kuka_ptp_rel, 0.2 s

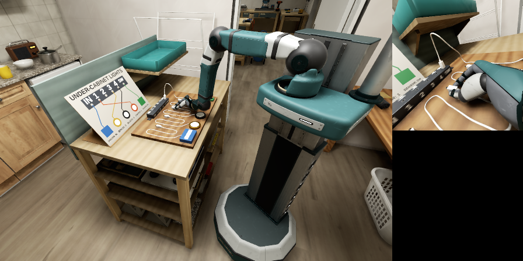R joints 80 82 90 -58 71, 204 -629 29, 67 -55 -50, -63 -77 0, 1, tips 17 36 124, 17 59 125, 7 44 71. Torso joints 822. Base. Camera 696 269 644, -46 -63 -62, -80 60 -2

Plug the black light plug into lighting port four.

GRIP(0.0)
SET_thumb({thumb_x -0.5, thumb_y -2.2, thumb_z 0.9})
SET_index({index_x -0.4, index_y 2.0, index_z 1.0})
SET_middle({middle_x 0.0, middle_y 0.0, middle_z -1.2})
